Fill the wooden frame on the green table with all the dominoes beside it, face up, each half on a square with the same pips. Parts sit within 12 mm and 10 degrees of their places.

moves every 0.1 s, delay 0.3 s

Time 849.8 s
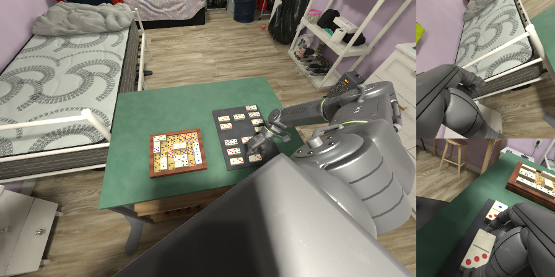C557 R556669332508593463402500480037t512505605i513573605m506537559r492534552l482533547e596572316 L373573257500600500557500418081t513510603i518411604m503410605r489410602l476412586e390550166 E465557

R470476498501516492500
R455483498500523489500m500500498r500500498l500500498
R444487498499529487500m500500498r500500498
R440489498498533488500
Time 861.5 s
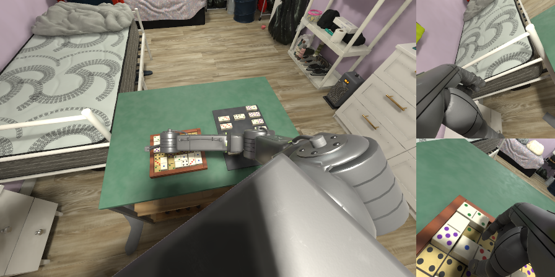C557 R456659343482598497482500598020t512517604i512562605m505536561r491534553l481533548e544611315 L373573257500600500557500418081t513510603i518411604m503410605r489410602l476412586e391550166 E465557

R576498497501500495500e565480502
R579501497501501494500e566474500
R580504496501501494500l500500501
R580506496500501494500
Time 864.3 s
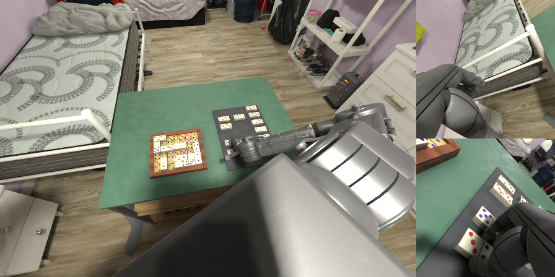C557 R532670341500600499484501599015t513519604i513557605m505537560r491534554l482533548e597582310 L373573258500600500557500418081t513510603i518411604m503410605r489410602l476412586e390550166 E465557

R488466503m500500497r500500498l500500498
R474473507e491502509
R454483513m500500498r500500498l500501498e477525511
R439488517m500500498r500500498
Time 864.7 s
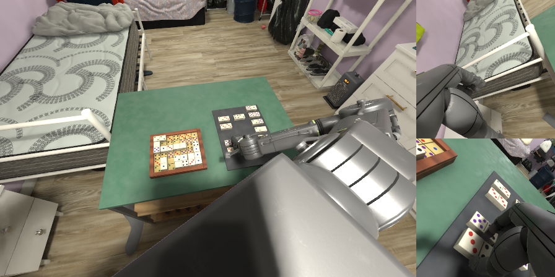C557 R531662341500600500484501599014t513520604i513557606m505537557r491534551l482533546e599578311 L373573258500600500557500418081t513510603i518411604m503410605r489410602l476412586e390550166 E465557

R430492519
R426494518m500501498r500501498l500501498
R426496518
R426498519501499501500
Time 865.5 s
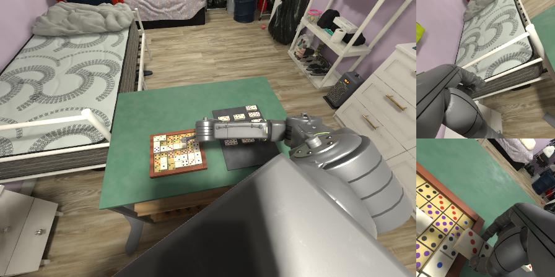C557 R484657354500600499483501599015t513520604i513557606m505538553r492535548l481535543e566602319 L373573257500600500557500418081t513510603i518411604m503410605r489410602l476412586e390550166 E465557

R448510513
R461511510
R478508506
hold
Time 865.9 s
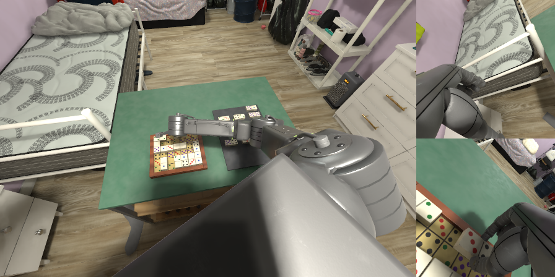C557 R464660359501600499483501598015t513520604i513557606m505538553r492536547l481535543e543605320 L373573257500600500557500418081t513510603i518411604m503410605r489410602l476412586e391550166 E465557

hold
hold
hold
R502502499
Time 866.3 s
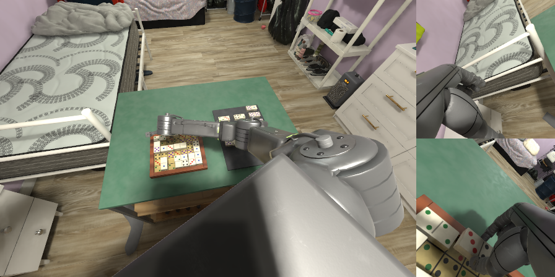C557 R458662360500600500483500599015t513520604i513557606m505538553r492536547l481535543e536606320 L373573257500600500557500418081t513510603i518411604m503410605r489410602l476412586e391550166 E465557

R502505499500499501500
R502511499
R502514500t501508498i501491498
R502513500500500500500t500503499i500497499
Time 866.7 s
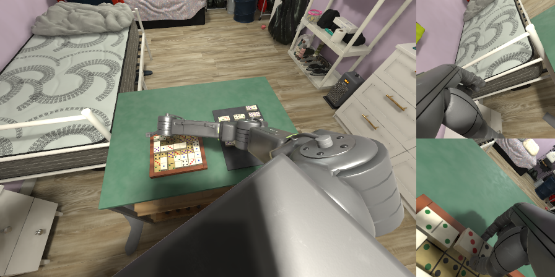C557 R458662360500600500483500598015t513520604i513557606m505538553r492536547l481535543e536606319 L373573257500600500557500418081t513510603i518411604m503410605r489410602l476412586e391550166 E465557

R501509499t500499500i500501500
R501504499t500499500
Rt500498500i500502500
Rt500498500i500502500
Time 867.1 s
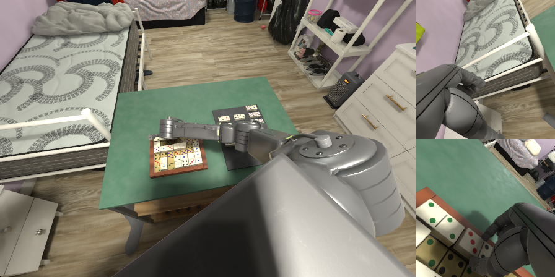C557 R458667360500600500482500598016t513519604i513558606m505538553r492536547l481535543e535607318 L373573257500600500557500418081t513510603i518411604m503410605r489410602l476412586e391550166 E465557

Rt500496500i500504500
Rt500498500i500505500
R501497500
R501485500i500504500
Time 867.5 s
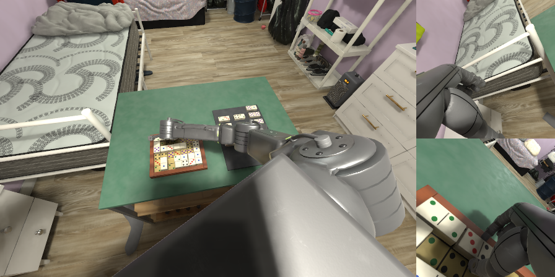C557 R458667360500600500482500598021t513516604i513561605m505538553r492536547l481535543e535607318 L373573257500600500557500418081t513510603i518411604m503410605r489410602l476412586e391550166 E465557

R503472501i500502500m500500501r500500501l500500501
R513471506i500499500m500499505r500498503
R526479512500500499500m500498506r500499505l501498504e523489511
R544489521500501498500m500499506r500499503l501498505e535488511
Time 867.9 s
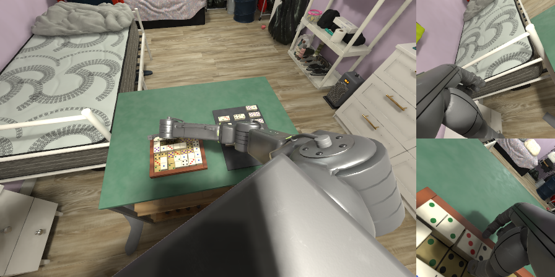C557 R458663360500600500482500598023t513515604i513565605m505538553r492535547l481535543e537607319 L373573257500600500557500418081t513510603i518411604m503410605r489410602l476412586e391550166 E465557

R558494528501501497500m500500505r500500502e544486511
R567497531501501496500r500500502e549485508
R569498532501501496500l500500501e549483506
R570499533500501496500r500500502l500500501
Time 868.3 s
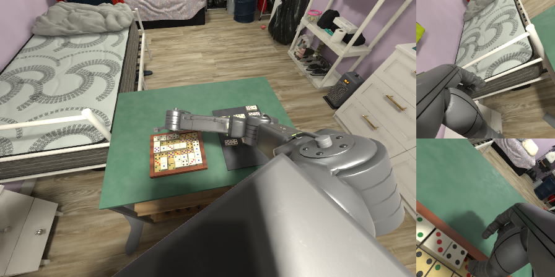C557 R471658366502600500483500598022t513515604i513563605m505536560r492534552l482533548e548603323 L373573257500600500557500418081t513510603i518411604m503410605r489410602l476412586e391551166 E465557

R570500533500501496500r500500502l500500501
R570501533500500496500l500500501
R569502533501500496500m500500501r500500502
R569503533501501496500r500500501
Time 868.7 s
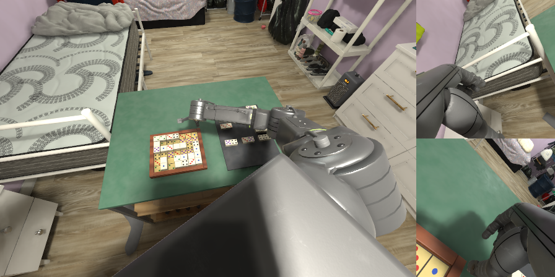C557 R497658379507600501484500599022t513515604i513563605m505536562r492534554l482533549e564597324 L373573257500600500557500418081t513510603i518411604m503410605r489410602l476412586e390550166 E465557

R569504533501501496500e527480498
R570505533501501496500e522481499
R570506533501501496500
R569504532
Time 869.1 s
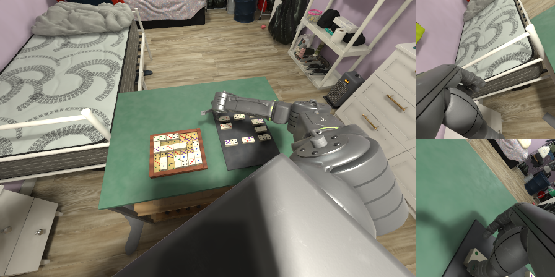C557 R521659391511599502484500599022t513515604i513563605m505536563r492534555l482533549e576590323 L373573257500600500557500418081t513510603i518411604m503410605r489410602l476412586e390550166 E465557

R568504532501501497500
R565506531501501496500
R560511528
R550513523501501497500
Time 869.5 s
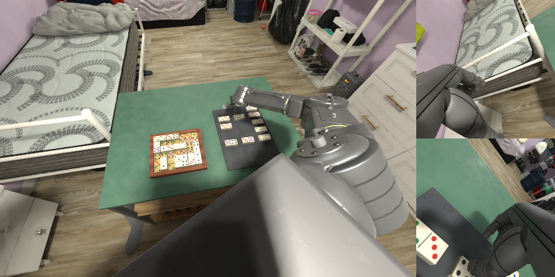C557 R545661402515599502485500599022t513515604i513563605m505536563r492534555l482533550e581585323 L373573257500600500557500418081t513510603i518411604m503410605r489410602l476412586e390551165 E465557

R538512517
R521508509501500498500
R509503504
hold
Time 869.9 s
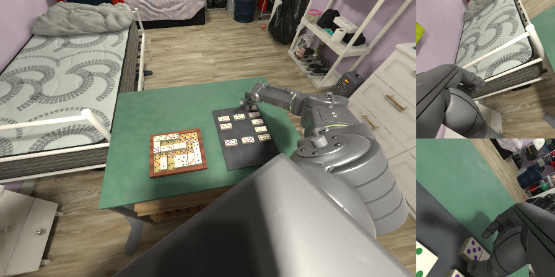C557 R561665410518598502486500599022t513515604i513563605m505536563r492534555l482533550e579586324 L373573257500600500557500418081t513510603i518411604m503410605r489410602l476412586e390550165 E465557

hold
R500499499
hold
hold
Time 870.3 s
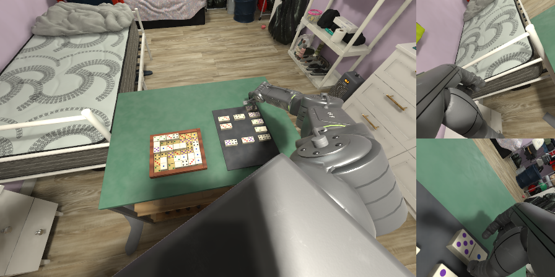C557 R563666411519598503486500599022t513515604i513563605m505536563r492534555l482533550e578587324 L373573257500600500557500418081t513510603i518411604m503410605r489410602l476412586e390551165 E465557

R500499498
R499499498
hold
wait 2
R500507499
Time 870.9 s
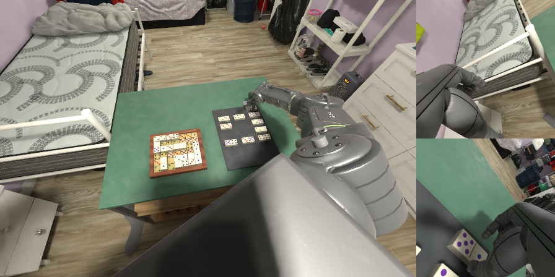C557 R563666411519598503486500599022t513515604i513563605m505536563r492534555l482533550e578587324 L373573257500600500557500418081t513510603i518411604m503410605r489410602l476412586e390550165 E465557

R500513499499501500500t500503500i500497500
R500514499t500505500i500495500
R500509499i500495500
Rt500504500i500495500
Rt500499500i500499500
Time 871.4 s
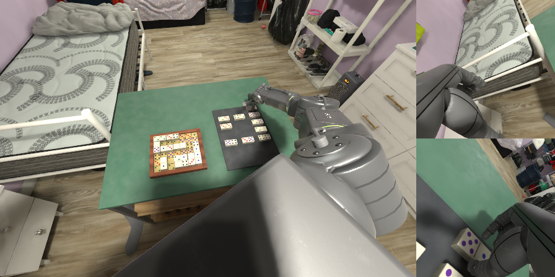C557 R563670411519598502486501599017t513519604i513560606m505536563r492534555l482533550e575589324 L373573257500600500557500418081t513510603i518411604m503410605r489410602l476412586e390550165 E465557

Rt500504499i500495499m500500499
Rt501509498i501490497m500500498r500500498l501500498
Rt501512497i501488496m500500497
R500496499i501489497m500500497r500500497
R500482499t501512497m500500497l500500498
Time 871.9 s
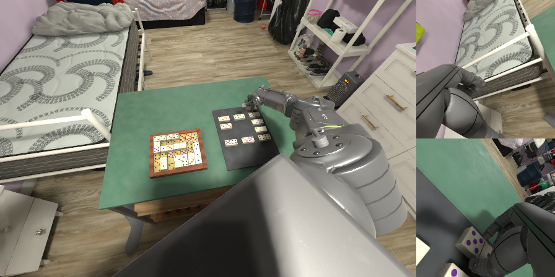C557 R563670411519598502486501599014t513520604i513557605m506536561r492534554l482533548e574589324 L373573257500600500557500418081t513510603i518411604m503410605r489410602l476412586e390550165 E465557

R498468498501499500500m500500497r500500498
R490465492501493500500i502489497r500500498l500500498
R477473483500486500500m500500497r500500498
R460483472499476500500e521481495
R445489462499467500500m500500497r500500498l500501498e518483495
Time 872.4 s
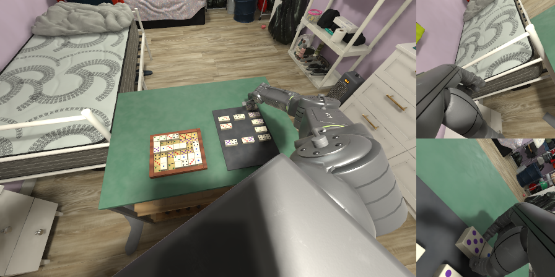C557 R562664411519598502486500599014t513520604i512557605m506536557r492534552l482533546e580585323 L373573257500600500557500418081t513510603i518411604m503410605r489410602l476412586e390550165 E465557

R437492456499462501500e513486497
R434494454499460501500e507491499
R434496454499460501500m500501499r500501499l500501499
R434498454500460501500
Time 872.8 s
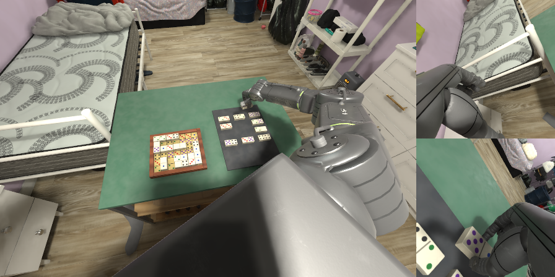C557 R545658400518598509452501588014t513520604i513557605m506536554r492534549l482534544e587579322 L373573257500600500557500418081t513510603i518411604m503410605r489410602l476412586e390550165 E465557

R433500455500460501500
R433501455500460501500r500501499
R433503455499459500500
R434504455499460500500
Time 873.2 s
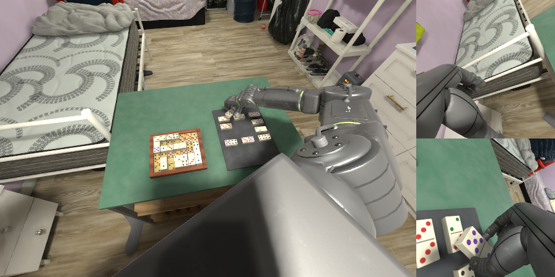C557 R525657386513598515421501561014t513520604i513557605m506537553r492534548l482535543e587578322 L373573257500600500557500418081t513510603i518411604m503410605r489410602l476412586e390550166 E465557

R437506457499461500500
R442508461500465501500
R452510468500471501500
R464510476500478501500
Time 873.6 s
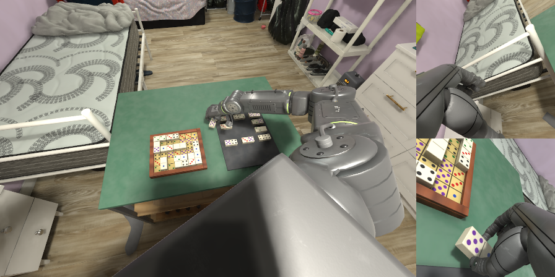C557 R503658371505598519402502519014t513520604i513557605m506537553r492535548l482535543e579582326 L373573257500600500557500418081t513510603i518411604m503410605r489410602l476412586e390550166 E465557

R479507485499487501500
R491504492
hold
hold
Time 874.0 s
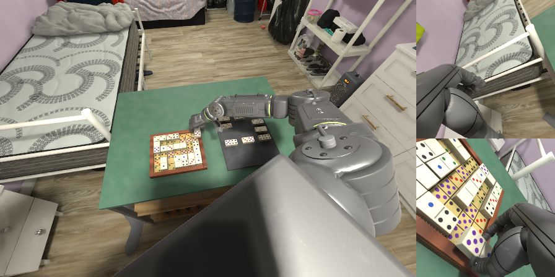C557 R486662361498598519401501485014t513520604i513557605m506537553r492535547l482535543e570587328 L373573257500600500557500418081t513510603i518411604m503410605r489410602l476412586e390550165 E465557

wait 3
R501499500
hold
hold
R502501501501499500500
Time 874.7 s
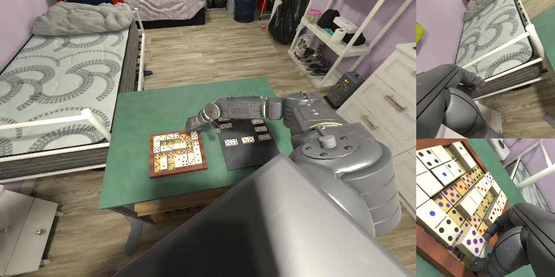C557 R485662360497598519402501483014t513520604i513557605m506537553r492535547l482535543e569588328 L373573257500600500557500418081t513510603i518411604m503410605r489410602l476412586e390550166 E465557

R503503501
R502509501
R501513500t500509498i501491498r499501499e494504500
R501512500t500503500i500497500r500501500
R501508499t500499500i500501500r500499500
Rt500499500i500501500r500499500
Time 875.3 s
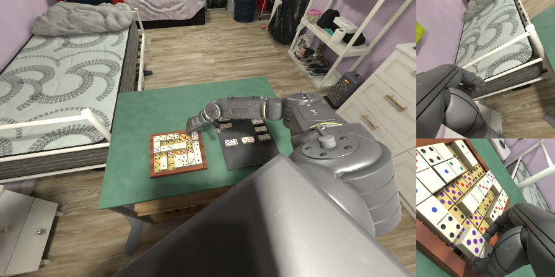C557 R486665361497598519402501482014t513520604i513557605m506537553r492536547l482535543e568589328 L373573257500600500557500418081t513510603i518411604m503410605r489410602l476412586e390550166 E465557

Rt500498500i500502500
Rt500498500i500502500
hold
Ri500502500m500499503r500500502l500500501
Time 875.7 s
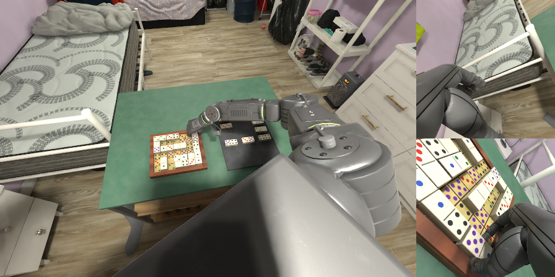C557 R486667360497598519402501482017t512519604i512559605m506537553r492535547l482535543e567589328 L373573257500600500557500418081t513510603i518411604m503410605r489410602l476412586e390550165 E465557

R500497500t500499500m500499506r500499503l500499503
R500485500m500499506r500501504
R502472501i500501500m500500505r500499505l501498504
R508470505501500500500m500500504l500500503
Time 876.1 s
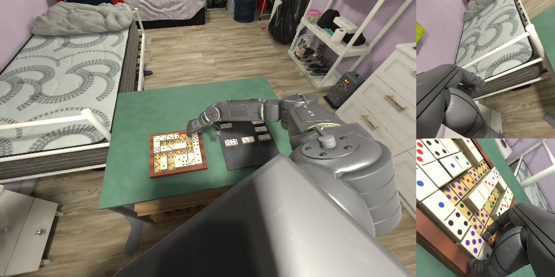C557 R486667361497598519402501482020t512517604i512562605m506536556r492535549l482535544e567589328 L373573257500600500557500418081t513510603i518411604m503410605r489410602l476412586e390550166 E465557

R517478512502500500500t500497500i500503500r500499503
R529488521504500501500t500492500i500508500l500500501
R539495529505501501500t500487500i500513500r500500501l501499502
R545500533506501501500t500486500i500513500r500500501
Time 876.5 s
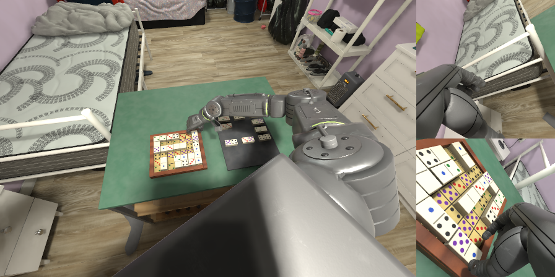C557 R489658363497598521402501482023t512515604i512564605m506536562r492534554l482534548e571585328 L373573257500600500557500418081t513510603i518411604m503410605r489410602l476412586e390551166 E465557

R546503535506501501500
R546506535506501502500
R546509535507502502500
R544512533507502501500
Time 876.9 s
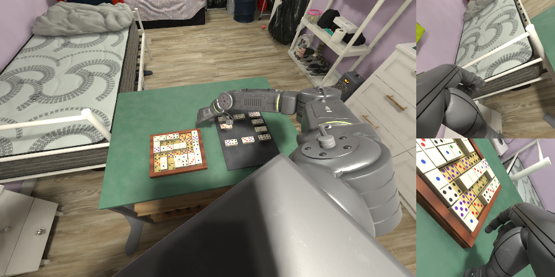C557 R503658375496596527402501483044t512501604i512578605m506536562r492534555l482533550e578583326 L373573257500600500557500418081t513510603i518411604m503410605r489410602l476412586e390550165 E465557

R541514530506501501500e499508496
R534515524505501500500
R525515518504501500500
R515511510
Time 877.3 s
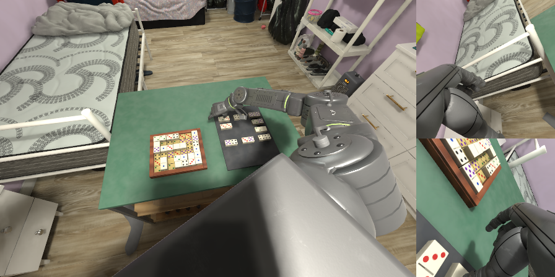C557 R518662387494594534401500484045t512499604i512579605m506536562r492534555l482533550e580585324 L373573257500600500557500418081t513510603i518411604m503410605r489410602l476412586e390550166 E465557

hold
R502501500501500500500
hold
hold
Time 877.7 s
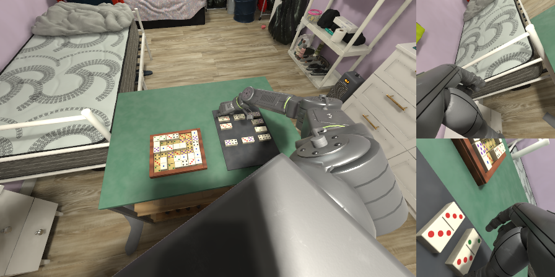C557 R523666390495593536401500485045t512500604i512579605m506536562r492534555l482533550e578588323 L373573257500600500557500418081t513510603i518411604m503410605r489410602l476412586e390550165 E465557

R501506499
R501512498t500504500i500498500
R501513498t500506500i500496500
R500509498i500496500
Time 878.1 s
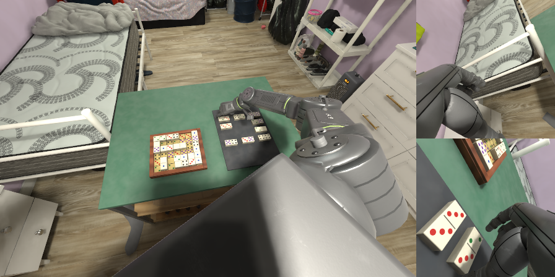C557 R523667390495593537401500485045t512500604i512578605m506536562r492534555l482533550e578588323 L373573257500600500557500418081t513510603i518411604m503410605r489410602l476412586e390550166 E465557

Rt500505500i500496500
Rt501500500i501500500
Rt501504500i501496500
Rt501509500i501491500m500500498r500500498l500500498
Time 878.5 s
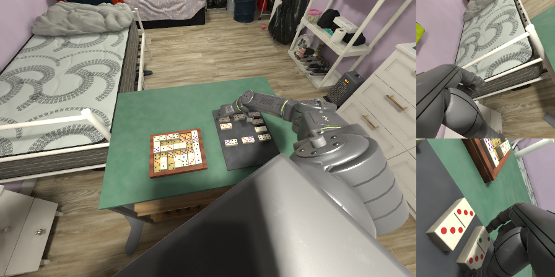C557 R523670390495593537401500485039t512504604i512575605m506536562r492534555l482533550e576591323 L373573257500600500557500418081t513510603i518411604m503410605r489410602l476412586e390550166 E465557

Rt501513500i501487500m500500497
Ri500488500r500500497
Rt501514500i501487500m500500497l501500498
Rr500500498
Rm500500497r500500498l501500498
Rt501513499i500487499r500500498l500500498
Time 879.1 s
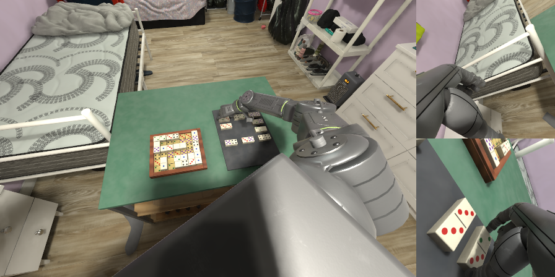C557 R523670390495593537401500485037t512506605i513574605m506536558r492534552l483533547e576591323 L373573257500600500557500418081t513510603i518411604m503410605r489410602l476412586e390550166 E465557

hold
Rm500500498r500500498l500500498
hold
hold
R500482499i501487500m500501499r500501499l500501499
